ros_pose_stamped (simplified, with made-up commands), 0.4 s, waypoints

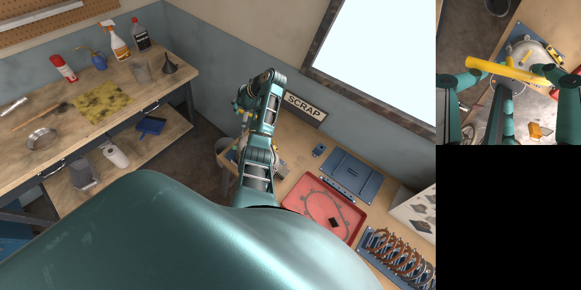R 514 331 282, -1 0 -100, 6 -100 0, 79, tips 0 -45 152, 44 26 153, -41 24 152. Base. Camera 76 49 889, 36 37 -86, 72 -69 0
pose: {position: {x: 0.5137, y: 0.3314, z: 0.2823}, orientation: {x: -0.999, y: -0.031, z: 0.006, w: 0.001}}
gripper: {position: 0.0788}
thumb: {thumb_x: 0.0000, thumb_y: -0.0447, thumb_z: 0.1519}
index: {index_x: 0.0443, index_y: 0.0256, index_z: 0.1528}
middle: {middle_x: -0.0409, middle_y: 0.0236, middle_z: 0.1520}
base: {forward: 0.0000, left: 0.0000, turn_left: 0.000}

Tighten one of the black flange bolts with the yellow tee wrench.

pose: {position: {x: 0.5112, y: 0.3419, z: 0.2821}, orientation: {x: -0.979, y: 0.203, z: 0.005, w: 0.001}}
gripper: {position: 0.0772}
thumb: {thumb_x: 0.0000, thumb_y: -0.0483, thumb_z: 0.1529}
index: {index_x: 0.0386, index_y: 0.0228, index_z: 0.1518}
middle: {middle_x: -0.0411, middle_y: 0.0240, middle_z: 0.1520}
